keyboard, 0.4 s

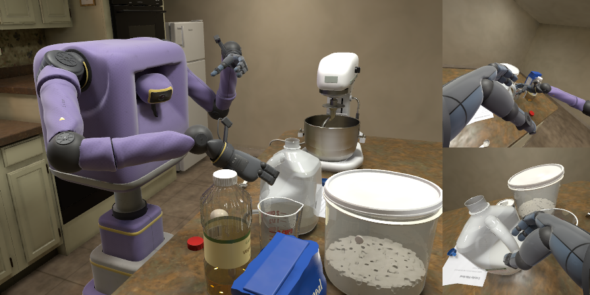R 96 380 912, 47 64 61, 71 15 -69, 39, tips 17 13 105, 26 68 106, 7 68 106. L 10 159 1241, -52 45 -73, -77 11 63, 83, tips 17 11 104, 26 -92 107, 7 -92 107. Camera 1451, -1 32 95, 100 3 0

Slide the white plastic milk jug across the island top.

R> f1 w1 x19 thumb 0 12 0 index 0 -12 0 middle 0 -12 0
